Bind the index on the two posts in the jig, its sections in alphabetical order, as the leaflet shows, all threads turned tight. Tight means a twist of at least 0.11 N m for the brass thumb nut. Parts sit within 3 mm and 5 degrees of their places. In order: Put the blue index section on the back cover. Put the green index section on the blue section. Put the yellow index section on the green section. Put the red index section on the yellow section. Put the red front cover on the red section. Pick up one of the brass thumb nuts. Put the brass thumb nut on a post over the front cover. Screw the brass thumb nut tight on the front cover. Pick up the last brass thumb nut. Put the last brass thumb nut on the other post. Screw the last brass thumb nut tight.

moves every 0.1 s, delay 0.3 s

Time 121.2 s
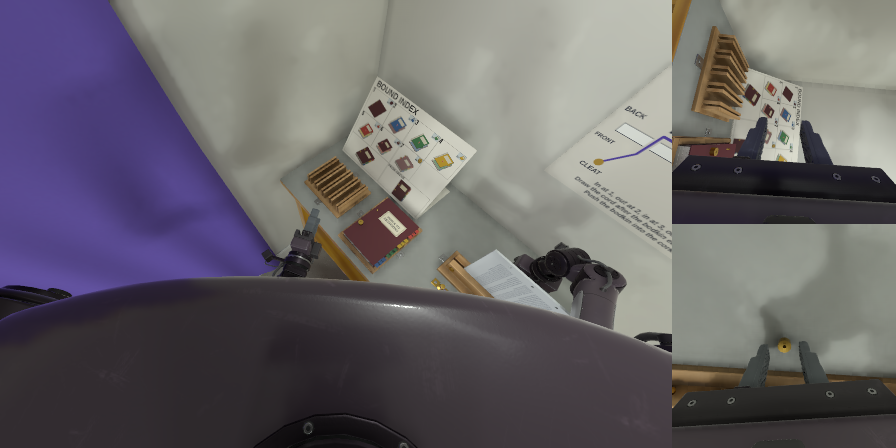C565 R637703294500600500575500434036e589609237 L482659335529505596502400505040e412612231

hold
hold
R499498499500500500464
hold
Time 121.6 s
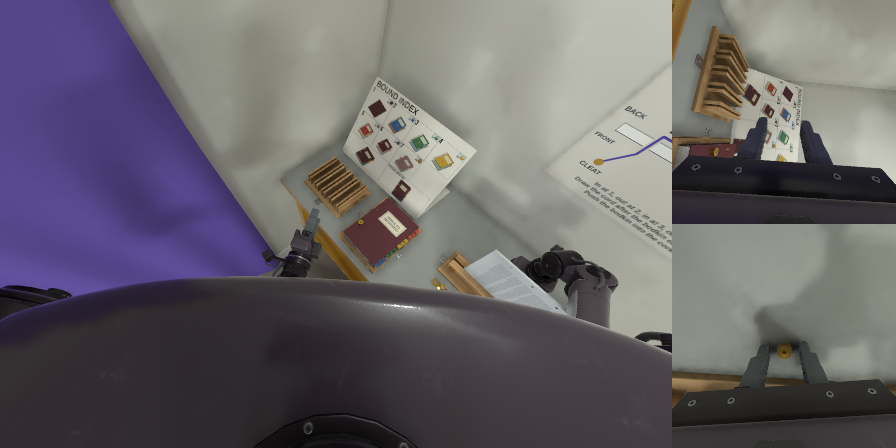C565 R637706294500600500575500434036e589608237 L482659335529505596502400505040e412612231

hold
hold
hold
hold
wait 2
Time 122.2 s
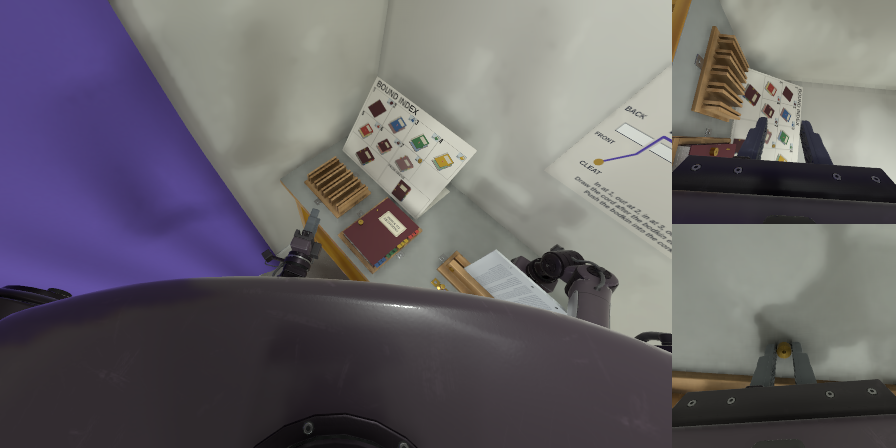C565 R637706294500600500575500434018e589608237 L482659335529505596502400505040e412612231

R499490501
R496481503500499499500
R489474511500495500500
R481469520500492500500
R475467528500490500500e487506513
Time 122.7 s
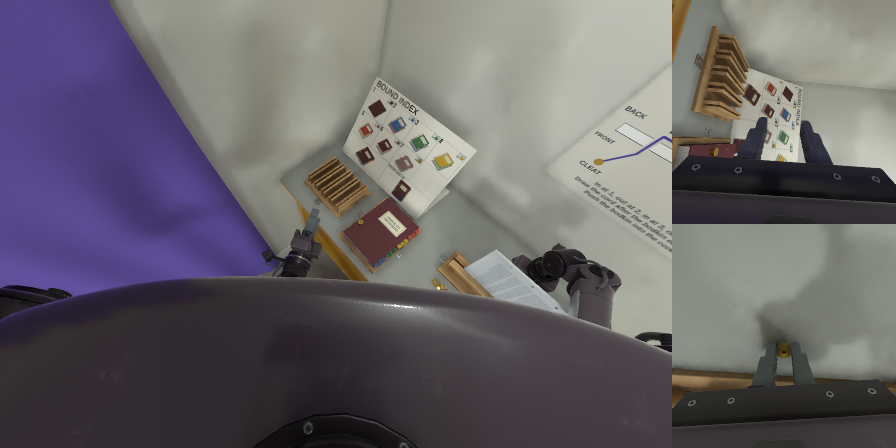C565 R636702295500600500576500434017e588609235 L482659335529505596502400505040e412612231

R471467532500488500500
R469469535500487500500
R469472536500487500500
R467476537500487501500
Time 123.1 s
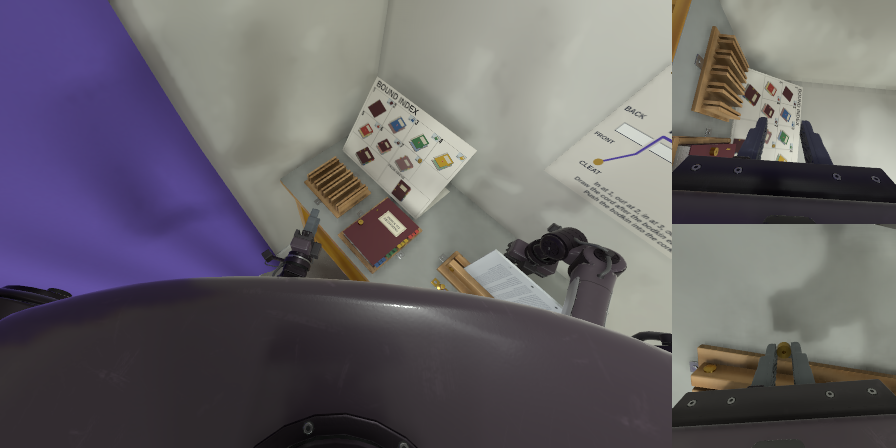C565 R626688307500600500585500447017e583611240 L482659335529505596502400505040e412612231

R466479538500487501500e482500532
R462484537500487500500e479501529
R459487535500487500500e483499525
R456489532500486500500e486497522
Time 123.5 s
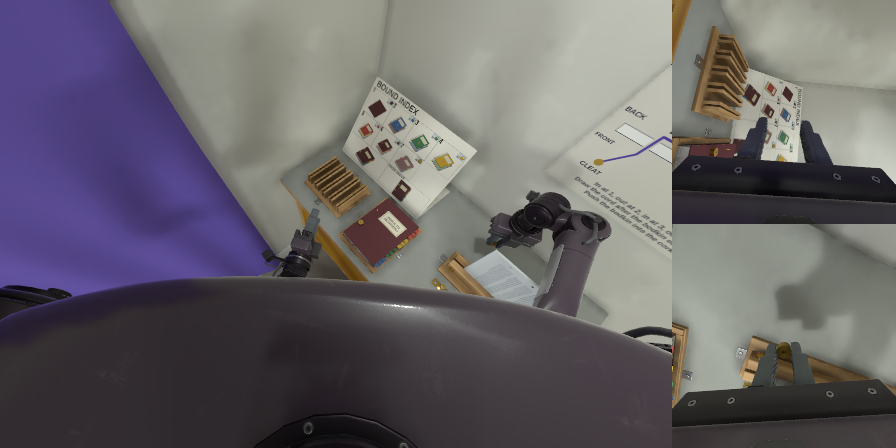C565 R613678323500600500594500465017e577612252 L482659334529505596502400505040e412612231

R454490529500486500500
R451491524500487500500
R450490520500488500500
R448490517500487500500
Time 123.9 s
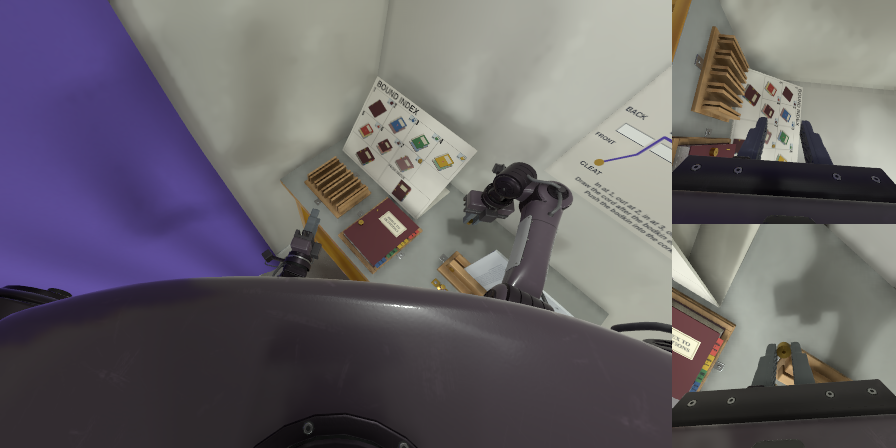C565 R594673338500600500599500485017e570611262 L483659334529505596502400505040e413612230

R447491515500487500500
R447491514500488501500
R447490513500488501500
R447490513501487500500
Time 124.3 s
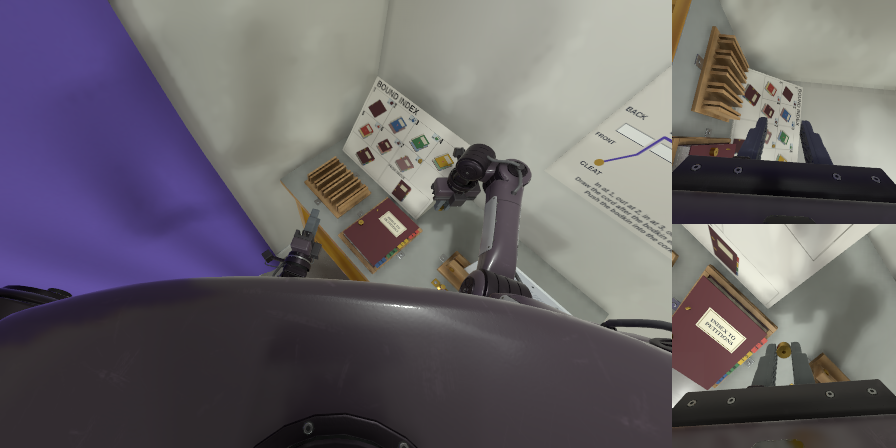C565 R572669347500600500600500505017e562610267 L483659334529505596502400505040e413612230

R448491513501487500500e485494512
R452492512500488500500
R458492510500490500500
R469494507500493501500
